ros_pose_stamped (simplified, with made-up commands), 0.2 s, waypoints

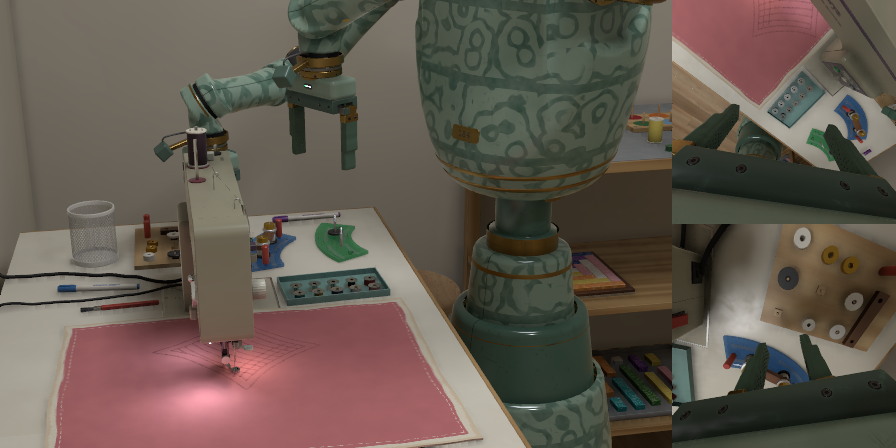R 414 -353 75, -2 0 -100, 2 -100 0, 41. L 409 -43 252, 0 0 -100, 0 -100 0, 110. Base. Camera 1397 1222 696, -59 -74 -33, -78 63 -2
right_pose: {position: {x: 0.4145, y: -0.3534, z: 0.0755}, orientation: {x: -1.000, y: -0.010, z: 0.008, w: 0.001}}
right_gripper: {position: 0.0408}
left_pose: {position: {x: 0.4095, y: -0.0432, z: 0.2519}, orientation: {x: -1.000, y: 0.000, z: 0.001, w: 0.001}}
left_gripper: {position: 0.1100}
base: {forward: 0.0000, left: 0.0000, turn_left: 0.000}

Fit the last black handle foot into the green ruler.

right_pose: {position: {x: 0.4639, y: -0.3678, z: 0.0708}, orientation: {x: -1.000, y: -0.010, z: 0.004, w: -0.001}}
left_pose: {position: {x: 0.4094, y: -0.0432, z: 0.2518}, orientation: {x: -1.000, y: 0.000, z: 0.001, w: 0.001}}
base: {forward: 0.0000, left: -0.0001, turn_left: 0.000}
